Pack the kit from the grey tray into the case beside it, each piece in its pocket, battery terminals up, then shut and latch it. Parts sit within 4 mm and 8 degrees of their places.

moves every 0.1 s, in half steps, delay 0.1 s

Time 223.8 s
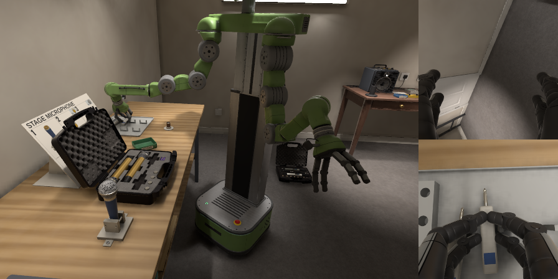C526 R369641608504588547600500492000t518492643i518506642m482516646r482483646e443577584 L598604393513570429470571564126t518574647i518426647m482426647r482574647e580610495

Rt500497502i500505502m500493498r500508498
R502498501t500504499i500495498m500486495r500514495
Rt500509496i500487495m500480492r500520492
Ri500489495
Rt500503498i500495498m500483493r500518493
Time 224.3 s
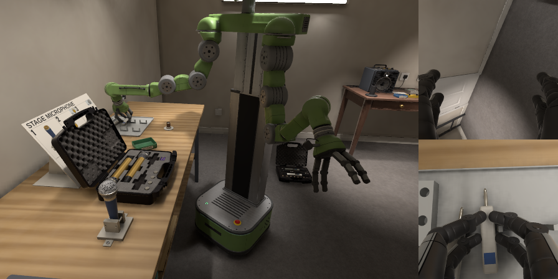C526 R369641608504588547600500492000t518493643i518505642m482516646r482483647e443578584 L598604393513570429470571564126t518574647i518426647m482426647r482574647e580610495

R502486501t500493503i500509504m500498500r500503500
R502464501i500509505m500497501r500504500
R504436495497502501500t500495503
R507410487497508503500m500495499r500506499e501472496
R513412464492524512500i500501500m500494498e506472489
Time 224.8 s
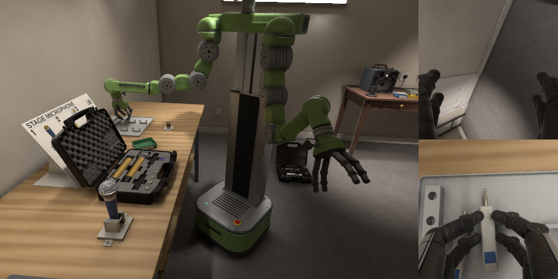C526 R369631607503589546600501491011t518486646i518513647m482518648r482483648e444574583 L598604393513570429470571564126t518574647i518426647m482426647r482574647e579610495

R523440430486544523500m500493498r500507498e517472483 Le499496504
R532466408481560529500m500493498
R536480398479566529500m500492497r500508497
R538482397476568527500
R543486396474568525500m500491497r500509497
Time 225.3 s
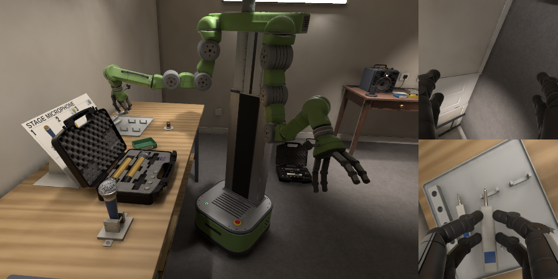C526 R376619585499595532582519447012t518486647i518514646m482517648r482483648e453568579 L598604393513570429470571564126t518574647i518426647m482426647r482574647e579609496

R545488397474568520500m500491497
R547490398474568519500m500490496r500510496e539494484
R551494397473570516500e539508486
R554496396472570513500m500489496r500511496e539524486 Le501500496
R554494396471570509500m500489496r500511496e534532487 Le501496498
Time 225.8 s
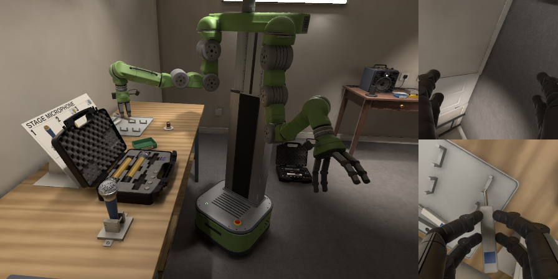C526 R387616557493599512531513406012t518486647i518514646m482517647r482483647e464569575 L598604393513570429470571564126t518574647i518426647m482426647r482574647e579610496

R555496397470570506500m500488496e534538489 Le500496500
R560500396469570504500m500488495r500512495e539530491
R564502395468570501500m500487495e539528492 Le500500500
R566504396466570499500r500513495e541526493
R566504396465568496500m500487495e538530494 Le501500498
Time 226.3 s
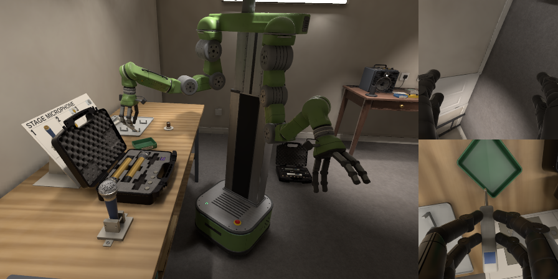C526 R403615529488599491468487406012t518486647i518514646m482517647r482483647e475577572 L598604393513570429470571564126t518574647i518426647m482426647r482574647e579610496

R568506397466566494500m500486495r500514495e537522496
R570506397465566490500e539514497
R572508398466566488500m500485494r500515494e537512498
R573510401465564486500e532516499 Le501500498
R575512401465560484500m500484494r500516494
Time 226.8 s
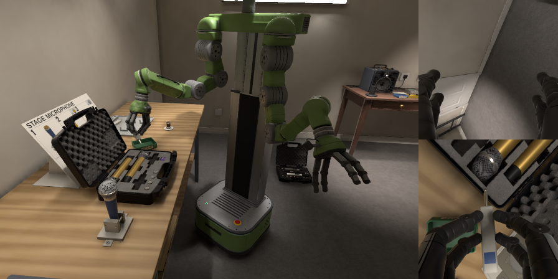C526 R421617501482594471420469448012t518486647i518514646m482516647r482483647e484582571 L598605393513570429470571564126t518574647i518426647m482426647r482574647e579610496

R577514402464558483500
R575516408464556481500r500517494
R570520414466550482500m500483494
R555526433474538484500m500483493
R535534461484522490500m500482493r500518493
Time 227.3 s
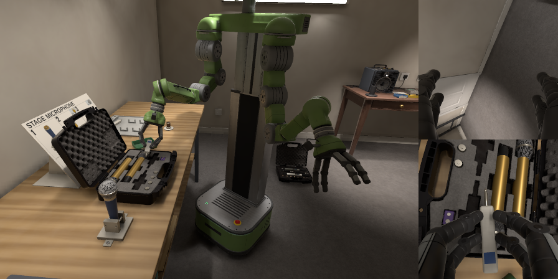C526 R439621476478586454403476502012t518486647i518514646m482516647r482484647e490585569 L598605393513570429470571564126t518574647i518426647m482426647r482574647e579610496

R516530484492510497500
R505516498496504499500r500519493
Rm500481493
Rm500481492r500519492
Rr500520492
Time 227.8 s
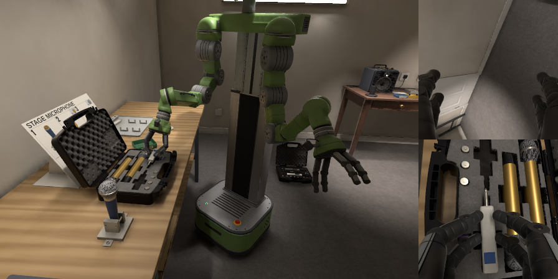C526 R442626472477585452403479510012t518486647i518514646m482516647r482484647e491587570 L598605393513570429470571564126t518574647i518426647m482426647r482574647e579610496

Rm500480492
hold
R499500504m500479492r500521491
Rm500479491
hold
Rm500478491r500522490
hold
Rm500478490r500523490
R497498508496504499500
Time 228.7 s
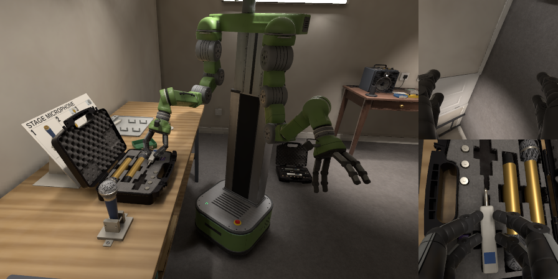C526 R442626472477585452403479510012t518486647i518514646m482516647r482484647e491587570 L598605393513570429470571564126t518574647i518426647m482426647r482574647e579610496

R495500513492506499500m500477490
R498504512r500523489
R499508508498502499500r500524489
R500510506m500476489
R498508506
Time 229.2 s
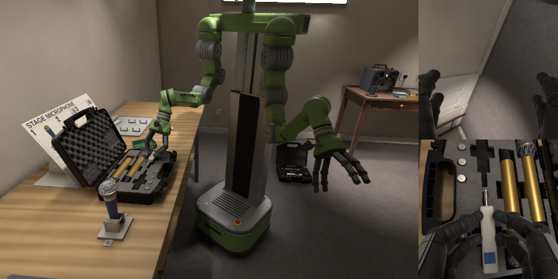C526 R442628474476583450403480514012t518486647i518514646m482516647r482484647e492588573 L598605393513570429470571564126t518574647i518426647m482426647r482574647e579610496

R499504504r500525489
R501502504504500499500m500475489r500525488
R501500503
R502502501504500499500m500475488r500526488
R502502501504500495500m500474488
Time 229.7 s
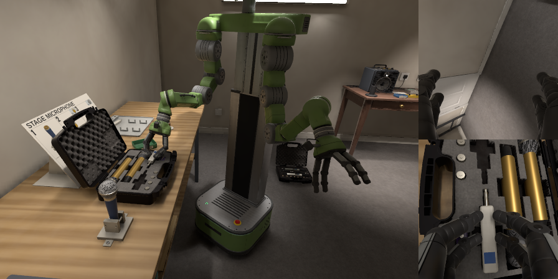C526 R442629474476585452403480514012t518486647i518514646m482516647r482484647e492588572 L598605392513570429470571564126t518574647i518426647m482426647r482574647e579610496

R501500503500500489500
R495500502497500478500r500526487
R490504503496500469500m500473487r500526487
R492502504498500476500
Rm500472487r500527487
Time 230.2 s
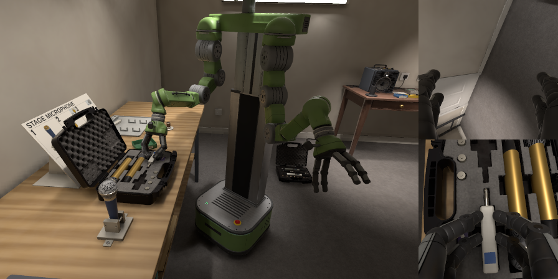C526 R441630474492587451401498514012t518486647i518514646m482516647r482484647e488586569 L598605393513570429470571564126t518574647i518426647m482426647r482574647e579610496

hold
Rm500472486
Rt500497500i500503500m500474487r500525487
Rt500491500i500508500m500480488r500519489
Ri500509500m500482489r500517489
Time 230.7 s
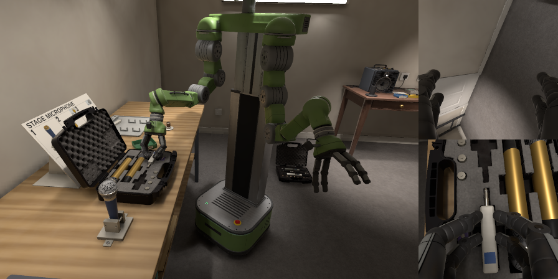C526 R441630474492587451401499514018t518483647i518517646m482516647r482484646e488586569 L598605393513570429470571564126t518574647i518426647m482426647r482574647e579610496

Ri500506500m500483489r500516490
Rm500484491r500515491
Rm500485493r500513493
Rm500487494r500512494
Rm500488495r500511495
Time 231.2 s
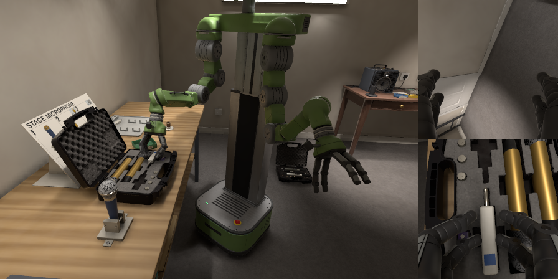C526 R441630474492587451401499514029t518477647i518523646m482516644r482484644e488586568 L598605393513570429470571564126t518574647i518426647m482426647r482574647e579610496

Rm500489496r500510496
Rm500490497r500509497
Rm500491497r500508498
Rt500498500i500502500m500494498r500505499
Rm500496499r500503499
Rt500498500i500502500m500497499r500502499
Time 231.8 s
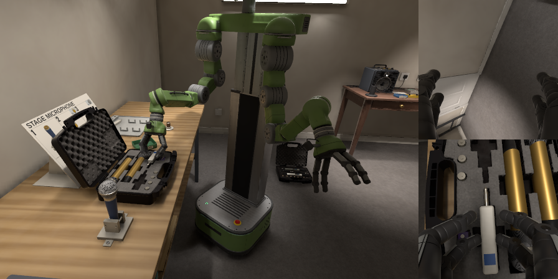C526 R441630474492587451401499514031t518476647i518523647m482517644r482483644e488586569 L598605393513570429470571564126t518574647i518426647m482426647r482574647e579610496

Rm500498500r500501500
Rm500499500r500499500
Rm500501501r500498501
Rm500502501r500497501
Rm500503501r500496501
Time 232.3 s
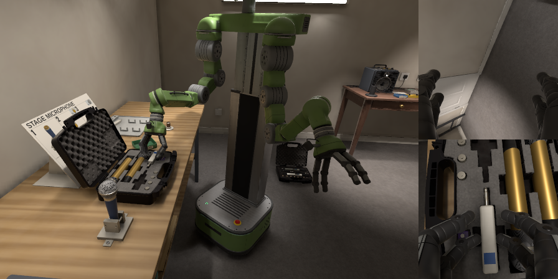C526 R441630474492587451401499514034t518475647i518525647m482519645r482481645e488586569 L598605393513570429470571564126t518574647i518426647m482426647r482574647e579610496

Rm500505501r500495501
R499496502m500505501
R499478504r500497501
R493458508t500503500i500497500m500499500r500501501
R472448531t500504499i500495499m500495499r500505499
